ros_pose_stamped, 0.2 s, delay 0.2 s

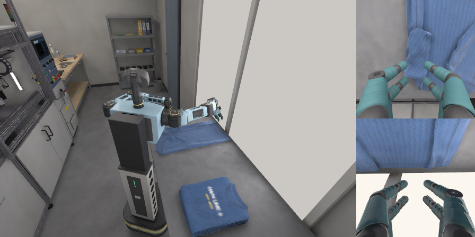R 609 -545 925, 22 -40 -89, 87 49 -1, 30, tips 18 -23 131, 19 23 131, -19 23 131, -19 -23 131. L 419 -86 925, 0 0 -100, -87 -49 0, 31, tips 19 23 131, 19 -23 131, -19 -23 131, -19 23 131. Base. Camera -777 -469 1810, 81 20 -56, 24 -97 1
right_pose: {position: {x: 0.6088, y: -0.5445, z: 0.9253}, orientation: {x: 0.491, y: 0.839, z: -0.120, w: 0.199}}
right_gripper: {position: 0.0302}
right_thumb: {thumb_x: 0.0184, thumb_y: -0.0231, thumb_z: 0.1310}
right_index: {index_x: 0.0186, index_y: 0.0233, index_z: 0.1312}
right_middle: {middle_x: -0.0186, middle_y: 0.0231, middle_z: 0.1311}
right_ring: {ring_x: -0.0186, ring_y: -0.0233, ring_z: 0.1310}
left_pose: {position: {x: 0.4194, y: -0.0856, z: 0.9250}, orientation: {x: 0.862, y: -0.507, z: 0.000, w: 0.001}}
left_gripper: {position: 0.0306}
left_thumb: {thumb_x: 0.0188, thumb_y: 0.0233, thumb_z: 0.1311}
left_index: {index_x: 0.0186, index_y: -0.0235, index_z: 0.1310}
left_middle: {middle_x: -0.0186, middle_y: -0.0230, middle_z: 0.1312}
left_ring: {ring_x: -0.0186, ring_y: 0.0232, ring_z: 0.1310}
base: {forward: 0.0000, left: 0.0000, turn_left: 0.000}

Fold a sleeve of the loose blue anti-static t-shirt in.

right_pose: {position: {x: 0.6083, y: -0.5459, z: 0.9254}, orientation: {x: 0.492, y: 0.839, z: -0.119, w: 0.201}}
right_gripper: {position: 0.0303}
right_thumb: {thumb_x: 0.0184, thumb_y: -0.0236, thumb_z: 0.1308}
right_middle: {middle_x: -0.0186, middle_y: 0.0227, middle_z: 0.1311}
right_ring: {ring_x: -0.0186, ring_y: -0.0226, ring_z: 0.1309}
left_pose: {position: {x: 0.4182, y: -0.0866, z: 0.9255}, orientation: {x: 0.862, y: -0.507, z: 0.000, w: 0.001}}
left_gripper: {position: 0.0307}
left_thumb: {thumb_x: 0.0189, thumb_y: 0.0235, thumb_z: 0.1312}
left_index: {index_x: 0.0186, index_y: -0.0233, index_z: 0.1309}
left_middle: {middle_x: -0.0186, middle_y: -0.0236, middle_z: 0.1307}
left_ring: {ring_x: -0.0186, ring_y: 0.0235, ring_z: 0.1311}
base: {forward: 0.0518, left: 0.0290, turn_left: 0.000}
